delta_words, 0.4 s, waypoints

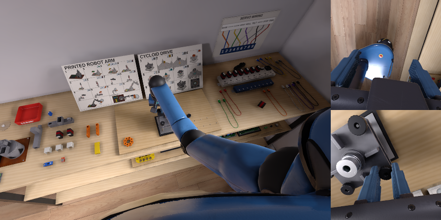R -37 774 504, 0 100 0, -100 0 4, 23. L -548 745 -140, -1 100 0, -18 0 98, 94. Base. Head -15 57. Camera 1758, 0 84 55, 100 0 0

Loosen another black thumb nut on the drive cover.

R away 1 ccw 55 close 23 L away 1 B500500500
